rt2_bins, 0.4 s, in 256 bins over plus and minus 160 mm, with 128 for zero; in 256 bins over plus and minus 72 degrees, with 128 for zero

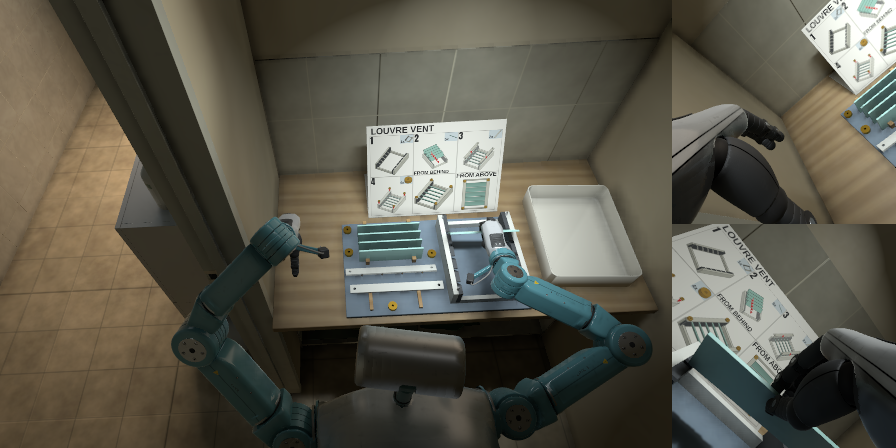R 653 -313 128, 61 -14 -78, 79 -1 62, 0, tips 15 40 124, 21 53 125, 4 53 125. L 515 207 342, 0 0 -100, -100 0 0, 96, tips 15 12 123, 21 -106 124, 4 -106 125. Base. Camera -37 119 1216, 57 -1 -82, -7 -100 -4

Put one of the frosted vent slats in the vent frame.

0 134 130 118 132 128 131 255 128 128 128 128 128 128 128 128 128 128 128 128 128 128 128 0 128 128 128 128 128 128 128 128 128 128 128 128
